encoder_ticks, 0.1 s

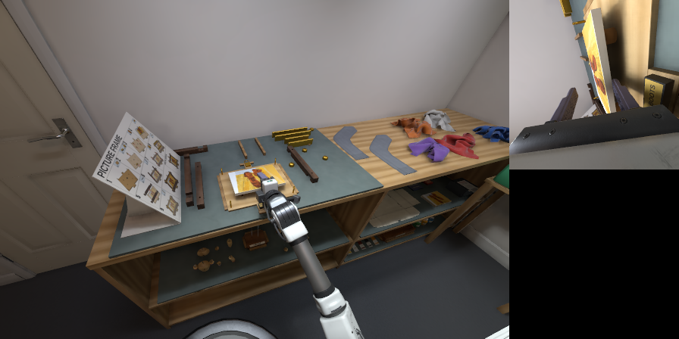R joints 104 42 -88 127 -145 47 104, 755 -207 920, 95 0 -31, -31 0 -95, 63. Torso joints 630. Base. Camera 252 -25 1432, 74 -23 -64, -30 -96 0
3236,2531,1045,3490,393,2580,3229,63,630,0,0,2048

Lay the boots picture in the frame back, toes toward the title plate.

3239,2531,1044,3491,395,2580,3227,63,630,0,0,2048
